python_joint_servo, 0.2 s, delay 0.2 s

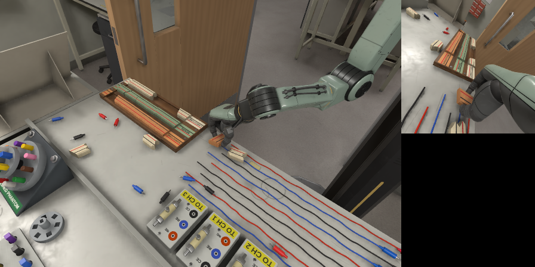R joints -56 7 95 -37 -95 77, 434 319 35, 0 0 -100, 90 -44 0, 16, tips 19 31 148, 20 80 150, 8 52 86, -13 49 76. Torso joints 817. Base. Camera 235 853 637, 32 -62 -72, -87 -48 3
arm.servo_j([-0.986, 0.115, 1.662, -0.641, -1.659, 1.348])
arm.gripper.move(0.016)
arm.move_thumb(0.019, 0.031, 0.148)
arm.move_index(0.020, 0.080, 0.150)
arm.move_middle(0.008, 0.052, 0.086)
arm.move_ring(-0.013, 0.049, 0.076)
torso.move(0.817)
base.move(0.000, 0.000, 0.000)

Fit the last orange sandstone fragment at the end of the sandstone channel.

arm.servo_j([-0.917, 0.101, 1.774, -0.586, -1.587, 1.075])
arm.gripper.move(0.001)
arm.move_thumb(0.021, 0.047, 0.144)
arm.move_index(0.022, 0.064, 0.146)
arm.move_middle(0.008, 0.052, 0.080)
arm.move_ring(-0.013, 0.050, 0.071)
